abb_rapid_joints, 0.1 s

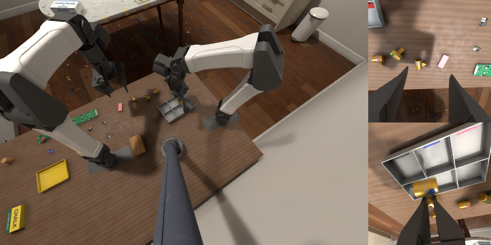R joints 48 -9 124 52 102 41, 232 -119 69, 30 2 -95, -11 99 -1, 11. L joints 28 14 82 86 89 27, 301 145 153, -4 1 -100, 2 100 1, 75. Camera -108 -20 619, 34 -13 -93, -35 -94 0
T_ROB_R: MoveAbsJ [48.3,-9.0,124.0,51.9,102.2,40.6], vmax, fine, tool0;
T_ROB_R: g_MoveTo 11.1;
T_ROB_L: MoveAbsJ [28.4,14.1,81.8,86.3,89.3,27.1], vmax, fine, tool0;
T_ROB_L: g_MoveTo 75.0;

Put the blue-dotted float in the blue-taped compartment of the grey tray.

T_ROB_R: MoveAbsJ [54.3,-10.6,127.3,50.1,101.9,40.0], vmax, fine, tool0;
T_ROB_R: g_MoveTo 7.8;
